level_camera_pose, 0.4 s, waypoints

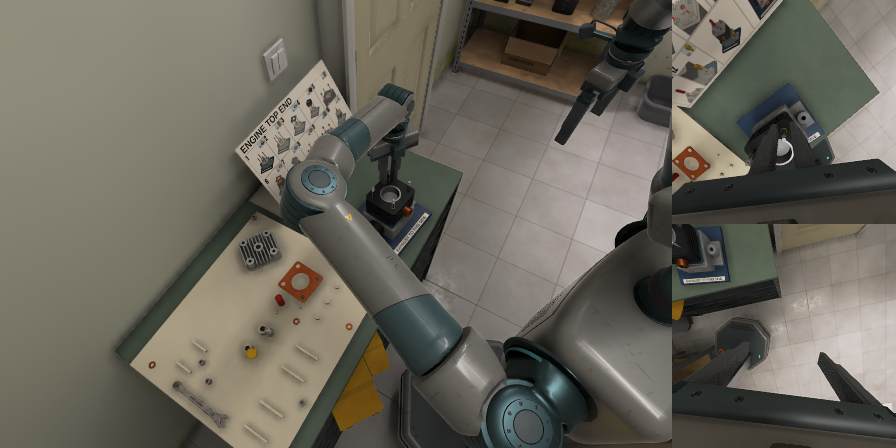R 525 661 648, 0 100 0, 79 0 62, 128. L 92 834 650, 0 100 0, 92 0 39, 22. Base. Camera 988, -6 86 52, 100 6 0
R631665412500600500579500562128 L523709412500600500592500539022 B500500500

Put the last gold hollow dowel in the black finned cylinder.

L523704412500600500592500539062
